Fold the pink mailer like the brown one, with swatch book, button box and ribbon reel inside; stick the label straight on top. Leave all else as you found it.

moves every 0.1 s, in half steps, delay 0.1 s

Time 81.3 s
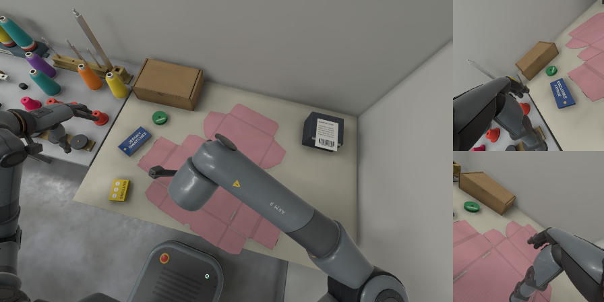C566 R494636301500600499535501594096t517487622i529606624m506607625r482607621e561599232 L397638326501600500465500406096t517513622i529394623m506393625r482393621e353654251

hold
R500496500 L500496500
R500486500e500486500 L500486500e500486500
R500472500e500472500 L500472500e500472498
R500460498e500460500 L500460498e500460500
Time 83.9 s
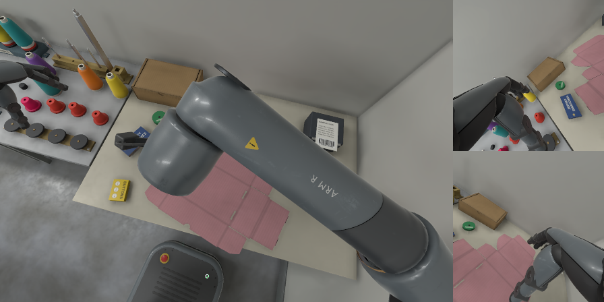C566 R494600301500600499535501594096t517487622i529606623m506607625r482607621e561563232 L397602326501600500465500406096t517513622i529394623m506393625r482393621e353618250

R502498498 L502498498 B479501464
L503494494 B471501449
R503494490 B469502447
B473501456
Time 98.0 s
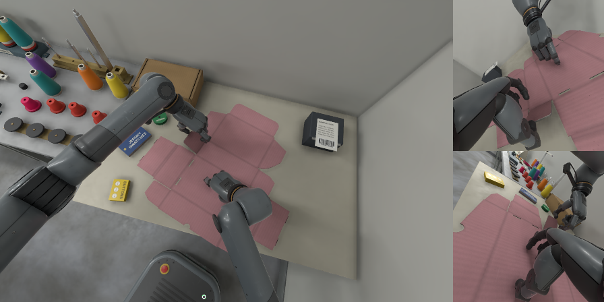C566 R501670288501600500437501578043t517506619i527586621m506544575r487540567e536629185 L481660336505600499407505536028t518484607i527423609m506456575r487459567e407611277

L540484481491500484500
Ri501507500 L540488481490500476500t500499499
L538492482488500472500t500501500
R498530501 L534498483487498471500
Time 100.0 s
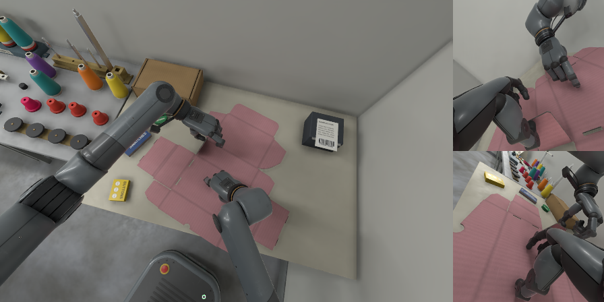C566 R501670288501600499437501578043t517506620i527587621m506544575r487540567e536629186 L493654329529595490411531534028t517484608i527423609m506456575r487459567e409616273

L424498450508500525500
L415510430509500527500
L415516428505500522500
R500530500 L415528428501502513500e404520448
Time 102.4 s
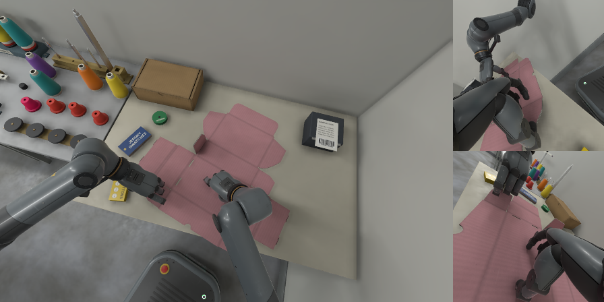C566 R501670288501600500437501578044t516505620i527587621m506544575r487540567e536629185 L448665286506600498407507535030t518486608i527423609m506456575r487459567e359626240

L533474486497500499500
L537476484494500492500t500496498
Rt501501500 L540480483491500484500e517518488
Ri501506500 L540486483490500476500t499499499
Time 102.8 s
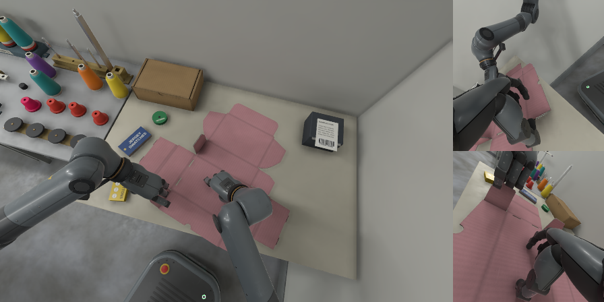C566 R501670288501600500437501578044t516506620i527588621m506544575r487540567e536629185 L453657283507600498407507536025t518482606i527423609m506456575r487459567e360625242

Rt501501500 L540490483488500472500t499501500
L536494482487498471500t498502501
Rt501500500 L535502485488498472500t499503501
R498530501i500504500 L535518485492500482500t499503501
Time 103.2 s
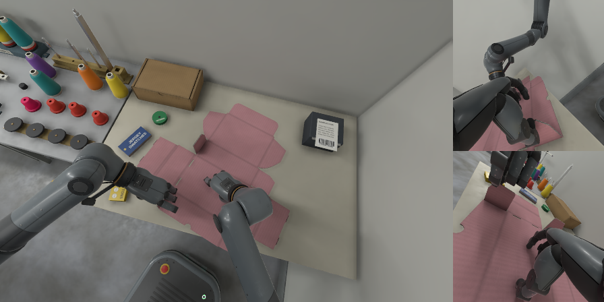C566 R501670288501600500437501577043t516506620i527588621m506544575r487540567e536629185 L462654278525596490410527534024t518481606i527423609m506456575r487459567e363630237

L537536484495500489500t499503501
Rt502500500 L533544486498500496500t499503501
R499530498 L526546489502500504500t500502501
L521546493503500507500
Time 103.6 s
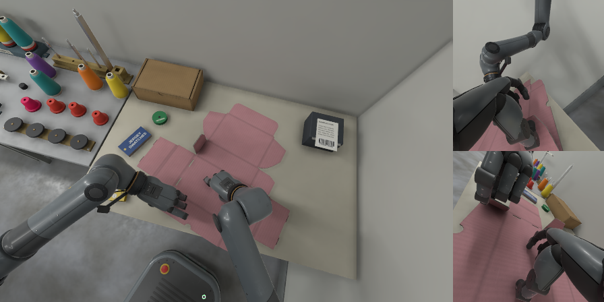C566 R501670288501600499437501577044t516505619i527588621m506544575r487540567e536629186 L470660273533593487413536533028t516484607i527423609m506456575r487459567e367634233

L517544495503500507500
R499530498i500504501 L509528501502500506500
L503510503
Rt502501500
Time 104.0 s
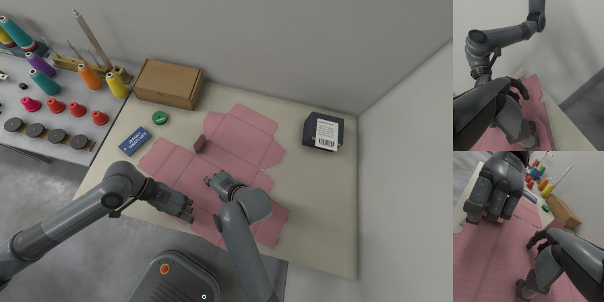C566 R501670288501600500437501577044t516505619i527588621m506544575r487540567e536629186 L472667272529595490411531534029t517485608i527423609m506456575r487459567e369635233

R501530497t503501500 Lt501500500
hold
hold
Rt503501501i500503501 L502504506
L501506506t500499500
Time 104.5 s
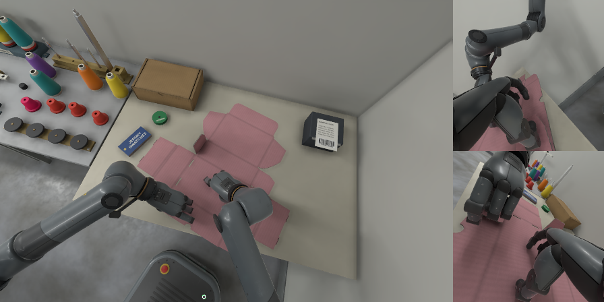C566 R501670288500600500436500577044t516505619i527588621m506544575r487540567e536629185 L472667271529595490411531534029t517485608i527423609m506456575r487459567e369635233

L501506506
hold
hold
Ri500502501 L494482511500498504500t500498500i500501500
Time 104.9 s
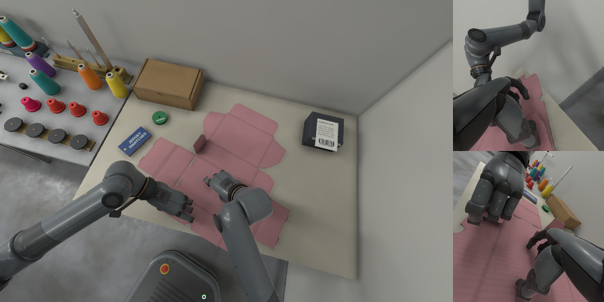C566 R501670288501600500436501577044t517506620i527588621m506544575r487540567e536629186 L472668272529595490411531534028t518484608i527423609m506456575r487459567e369635234

L484462518501494508500t500495500i500505500
L475462522504494514500
L467474525506494519500t500496500i500505500
Rt503501500 L466484528507494521500i500505500
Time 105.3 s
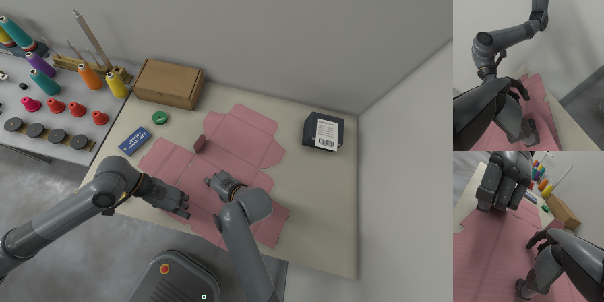C566 R501670288501600500436501577044t517506620i527587621m506544575r487540567e536629186 L469661274524597492408525531022t518480608i526427609m506456575r487459567e367633236

L470492526507492521500i500505500e491490515
L480498519504492515500t499498500i499505500
Rt504501500i500502500 L489502511504494509500t499497500i499505500
L492504508504494505500t500497500i500505500
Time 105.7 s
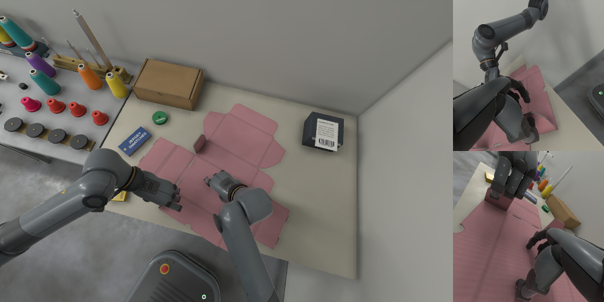C566 R501670288501600500436500577044t517506620i527588621m506544575r487540567e536629186 L462659279510599498404510527017t518478608i526433609m506456575r487459567e364630239

L491504508504494505500t500496500i499505500
Rt504500500 L491504508504494505500t500496500i499505500
Ri500501501 L492504508504496505500t500496500i500505500
L492504508504496505500t500496500i500505500
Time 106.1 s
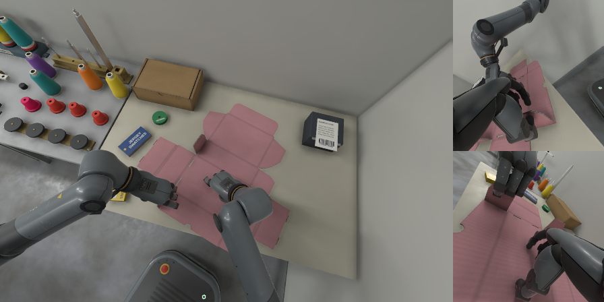C566 R501670288501600500436501577044t517506620i527588621m506544575r487540567e536629186 L459659280506600502403506523009t517473608i525439609m506456575r487459567e363629238

Ri500501501 L491504508504494505500t500497500i500505500
L491502508504494505500t500497500i500505500
Ri500501501 L492502508504494505500t500497500i500505500
Lt500496500i500505500
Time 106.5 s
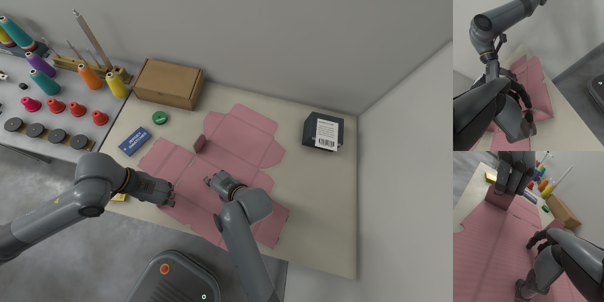C566 R501670288501600500436500577044t517505619i527587621m506544575r487540567e536629186 L457659281503600506402502519002t517469608i525445609m506456575r487459567e361629237

L500504504t500495500
Lt500495499
Rt504501501 Lt500499499
L502502506t501496497i500505497m500500499r500500499
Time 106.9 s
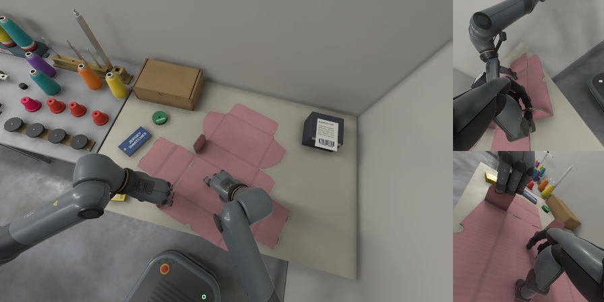C566 R501670288500600500436500577044t517505619i527587621m506544575r487540567e536629186 L456659281502600507402500518000t517465608i524449609m506456575r487459567e361629237

L508494514t501491495i499510493m500500497r500500497
L515486526t502486493i499512491
Rt504501500i500501500 L523482538i499512491m500500497r500500497
L528484549t503486494i499513491m500500497r500500497
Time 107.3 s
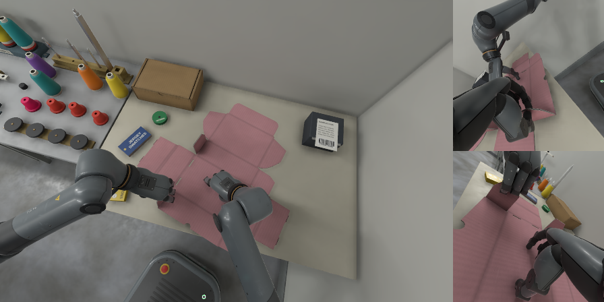C566 R501670288501600500436501577044t517506620i527588621m506544575r487540567e536629186 L458657284501600507402500518000t516464607i524450609m506456572r487459564e362629239

Ri500499500 L530490555496500502500i499513490m500500497r500500497
Rt502499500 L533500558492500501500m500500497r500500497
Ri500497500 L533512558487500501500t505486493i499513490m500500497r500500497
Ri500497501 L530524555484500503500
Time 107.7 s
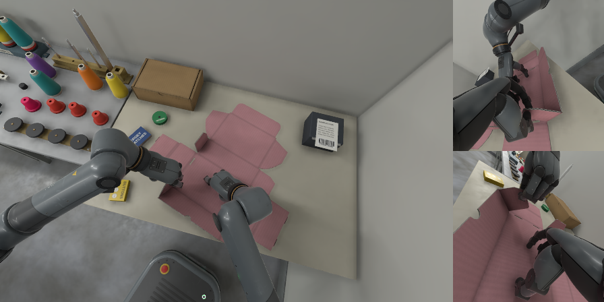C566 R501670289501600500437501578043t518507619i528589621m506544575r487540567e536629186 L464656295501600502402500518000t515464607i524451609m506456568r487459560e370628249

Rt502498501i500496501 L525534548482500503500m500500497r500499497
Rt501498501 L520536537484498503500
Ri499496501 L511526521490500502500
Rt501498501i500495501 L506516508496500502500m500499498r500499499
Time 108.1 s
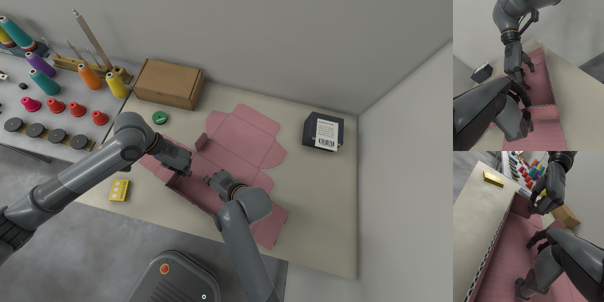C566 R501670289501600500437501578043t518507620i528589621m506544575r487540567e536629186 L469661303498600490402500518000t515464607i524451609m506456565r487458557e380627258

hold
Rt501497500
Ri500495500 Lt504489495i499510493
Rt500497500 Lt502496499i500504498
Lt500501500i500499500m500500501
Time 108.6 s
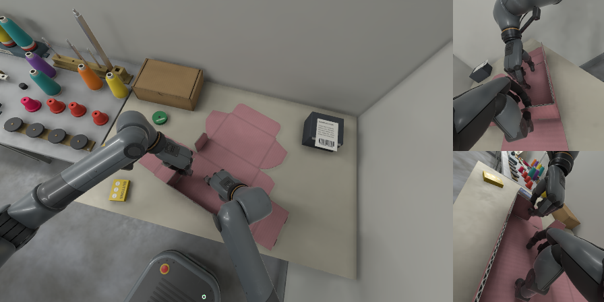C566 R501670289501600500437500578044t518506619i527588621m506544575r487540567e535629186 L470661303498599490402500518000t515464607i524451609m506455563r486458556e381627259

Rt500498501 Lt500502500
Ri499495500 Lt500502500i500498501
L501504502t500503500i500497501
Lt501505500i501493500m500501501r500501502
